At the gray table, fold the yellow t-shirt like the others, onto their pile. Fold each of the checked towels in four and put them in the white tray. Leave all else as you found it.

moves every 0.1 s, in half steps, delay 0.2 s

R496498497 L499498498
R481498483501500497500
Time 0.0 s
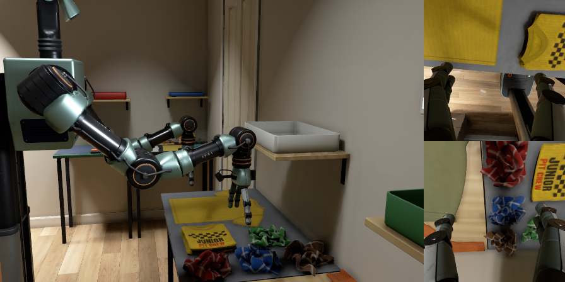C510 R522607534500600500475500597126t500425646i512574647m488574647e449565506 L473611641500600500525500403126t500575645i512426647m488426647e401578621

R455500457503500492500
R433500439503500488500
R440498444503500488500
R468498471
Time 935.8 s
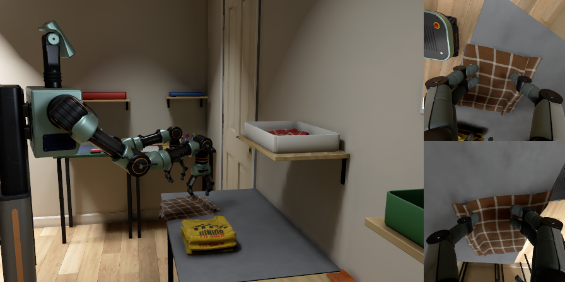C510 R486634659496600508408499462050t500466646i512533647m488533647e421585609 L453633716504600493580501560050t500534645i512467646m488467647e376585690

hold
hold
hold
hold
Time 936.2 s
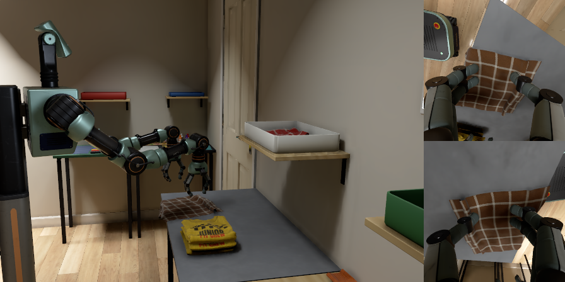C510 R483632661497600508408500462050t500466646i512533647m488533647e420585610 L450632718505600492580500560050t500534645i512467646m488467647e375585690

hold
hold
hold
R497514504t500502500i500499500m500499500 L500514496
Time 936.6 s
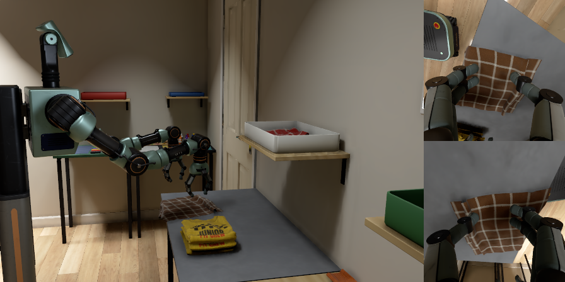C510 R483633660496600508407500462050t500466646i512533647m488533647e421585610 L451632717505600493580501559050t500534645i512467646m488467647e376585690

R494528507500498500500t500505499i500497499m500496499 L502528490500502500500t500496500i500503500m500503500
R493536508t500501500i500499500m500499500 L501536488t500498500i500501500m500502500
R493534508m500499500 L502534490502502499500t500495499i500504499m500504499
R493534508 L500536491t500501500i500500501m500500499
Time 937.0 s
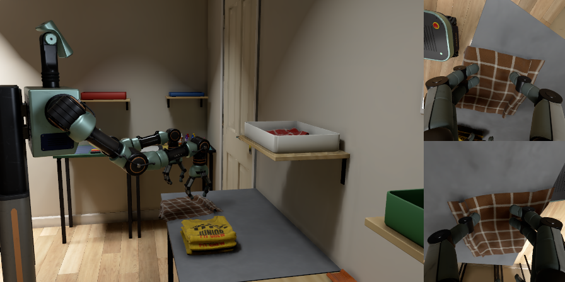C510 R483637661496600508408500461046t500469645i512531646m488531646e420585610 L452636716505600492581501559047t500533645i512468646m488468647e376585690

R493536508 L500536491t500501500m500499500
R494536505500498500500 L500536491i500499501
R495536504 L501536493
R495536504 L499536494
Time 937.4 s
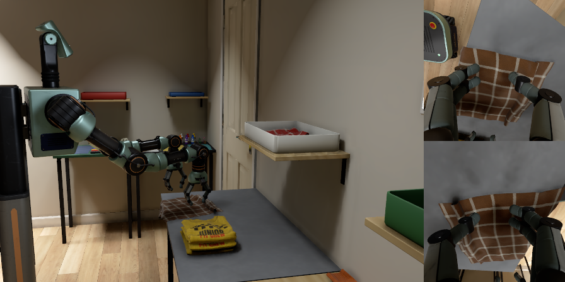C510 R482645663496600508408499461047t500468646i512532647m488531646e420585610 L452644715505600493581500558046t500532645i512468647m488469646e375586689

R495536503 L500536496
R496534502 L498536496
R498532501 L498532496
R497520499 L498520496
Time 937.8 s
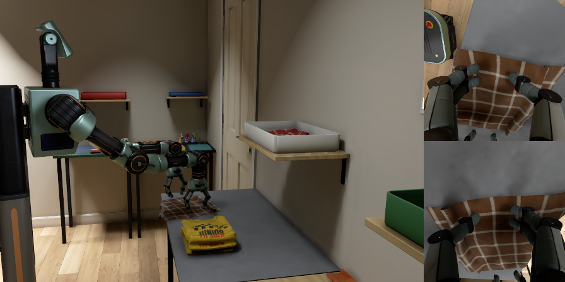C510 R481653664496600508408499460047t500468646i512532647m488531646e421584611 L453653714505600493581500558047t500532645i512468647m488468646e376585689

hold
hold
hold
L497496499500502500500
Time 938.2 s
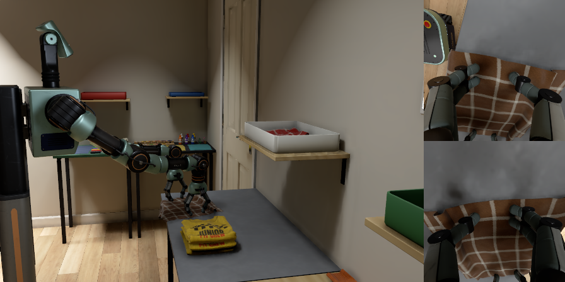C510 R481657664496600508408499460047t500468646i512532647m488531646e422582611 L453657713505600493581500558047t500532645i512468647m488468646e376584689

hold
R497498499 L497498499
R497500499 L496502497
R497502499 L496506497
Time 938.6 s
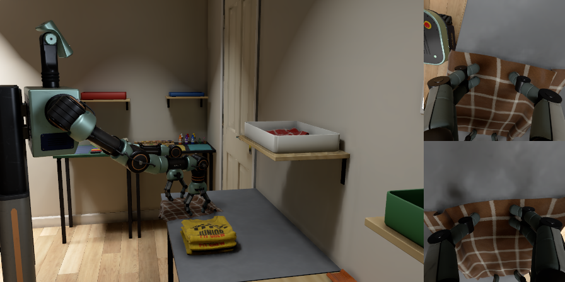C510 R481657664496600508408500460047t500468646i512532647m488531646e422582611 L453657713505600493582500558047t500532645i512468647m488468646e377584689

R496504497 L497506499
R496504497 L496508497
hold
R497506499 L497506499
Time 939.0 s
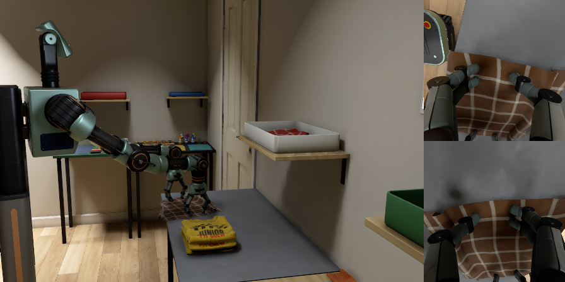C510 R481657664496600508408500460047t500468646i512532646m488531646e422582611 L453657713505600493582500558047t500532645i512468647m488468646e377584690

Li500499500
Ri500500501
L497506499
hold
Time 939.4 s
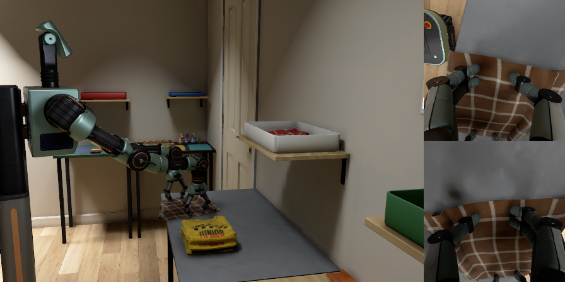C510 R481657664496600508408499460047t500468646i512531646m488531646e423581612 L453657713504600493582501558046t500532645i512469646m488468646e377583690

hold
Rt500505500i500496501m500495500 Lt500496500i500504501m500505500
L497506499
R497504499t500506499m500495500 Lt500496500
Rt500506500i500495500m500495500 Lt500496500m500505500
Rt500505500i500495500m500495500 Lt500496500i500504500
Rt500505500i500495500m500495500 Lt500496500m500504500
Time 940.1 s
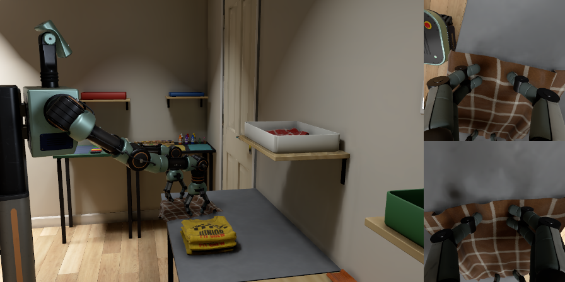C510 R481657664496600508408499460039t500472646i512530647m488527646e423581612 L453657713504600493582501558040t500529645i512470646m488473646e377583690

Rt500505500m500495500 Lt500496500m500504500
R499504498t500505500i500496500m500495500 Lt500496500i500504501m500504500
Rt500505500i500496500m500495500 Lt500496500m500504500
Rt500505500i500496500m500495500 L497508499t500496500i500498501m500504500
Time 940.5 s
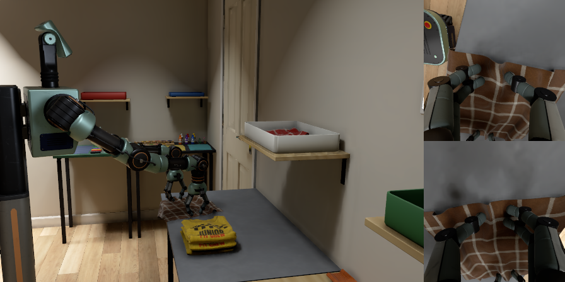C510 R481657664496600508408499460028t500479645i512527646m488521646e423581612 L453658713504600493582501558033t500524645i512471646m488477646e377583690

Rt500505500i500496501m500495500 Lt500496500m500504500
Rt500505500m500495500 L497506499t500496500m500504500
R499506498t500505500i500496501m500495500 Lt500496500m500504500
R499506498t500505500i500496500m500495500 Lt500496500m500504500
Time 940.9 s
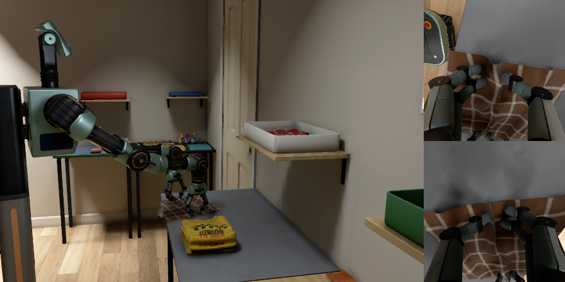C510 R481657664496600508408499460017t500485645i512523646m488515646e423581612 L453658713504600493582500558025t500519645i512472646m488482646e378583690

Rt500505500i500496500m500495500 L497508499t500496500m500504500
R499504498t500505500i500501500m500495500 Lt500496500m500505500
Rt500505500m500495500 Lt500496500m500505500
Rt500505500m500495500 Lt500496500m500505500
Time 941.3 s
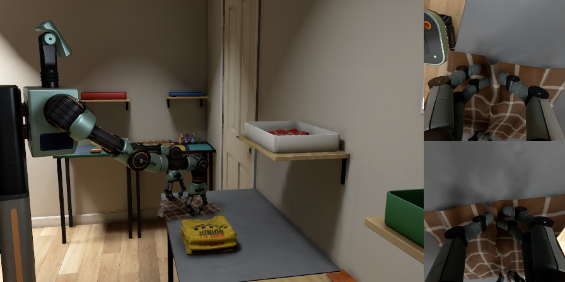C510 R481657664496600508408499460007t500491646i512520646m488509647e423581612 L453658713505600493582500558018t500515645i512471646m488487646e377583690

Rt500506500m500494500 Lt500496500m500505500
Ri500501501m500494500 L495506498t500496501m500505500
R496506497t500510495i500493499m500491496 Lt500496501m500505500
R494508496500500500500t500520489i500484496m500483491 Lt500495500m500506500
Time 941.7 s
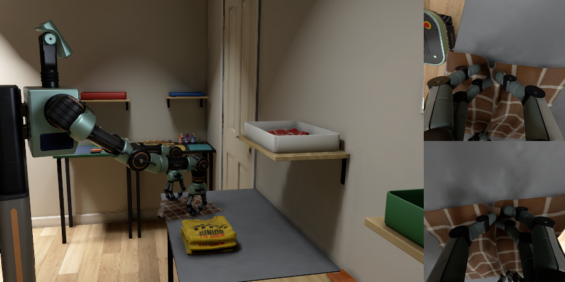C510 R482657665496600508408500460002t500495646i512522646m488506648e423581612 L453658713504600493582500558012t500510645i512471646m488492647e378582690

R494506496t500526483i500479493m500477487 Lt500494499m500507499
Lt500498499i500501500m500503498
Lt500489495i500508499m500511495
Rt500519488 Lt500480489i500516497m500518491
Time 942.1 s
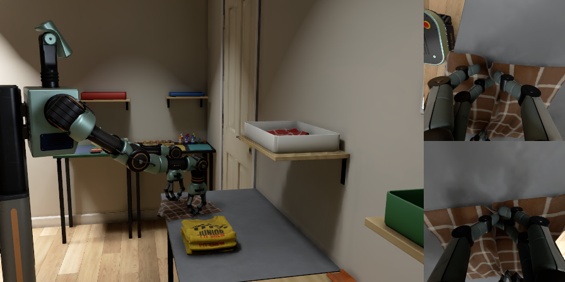C510 R481657665497600508408500460000t500500645i512512644m488506648e422582611 L453657713505600493582500558007t500507646i512471646m488494648e377583690

R499502498t500513491m500488493 Lt500475485i500519495m500523488
R499502498m500489494 Lt500476485
Li500509497m500524488
Rt500513491 L495508498
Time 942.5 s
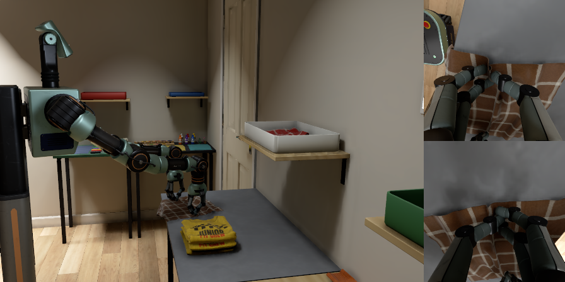C510 R481658665496600508408500460000t500508640i512510643m488494642e422582611 L453658713505600493582500558000t500502644i512483644m488494647e377583690

hold
Lt500477486
hold
hold
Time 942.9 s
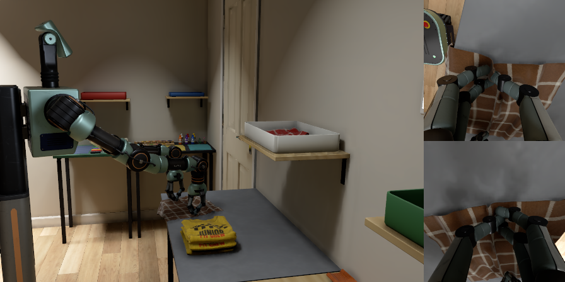C510 R481658665497600508408500460000t500508640i512510643m488494643e423581611 L453658713505600493582500558000t500502644i512486643m488494647e377583690

hold
Lm500525488
hold
hold
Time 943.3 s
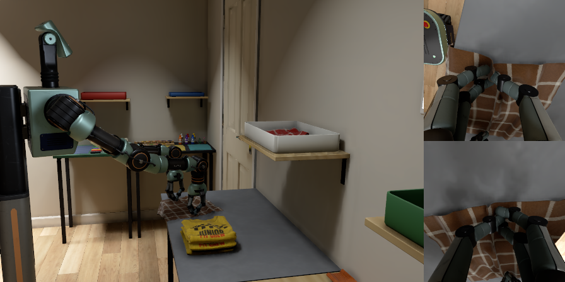C510 R481658665497600508408500460000t500508640i512510643m488494643e423581611 L453658713505600493582500558000t500502644i512485643m488494647e377583690

hold
hold
hold
Li500508497
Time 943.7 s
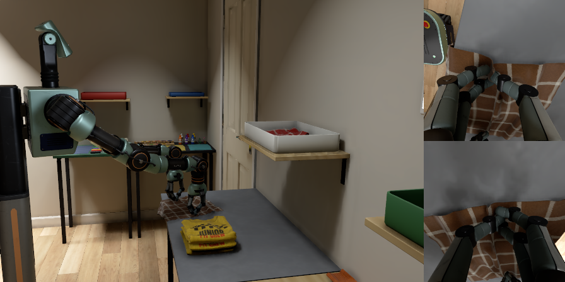C510 R481658665497600508408500460000t500508640i512510643m488494643e423581612 L453658713505600493582500558000t500502644i512485643m488494648e377583690

hold
L495506498
hold
R497502499 L495508498
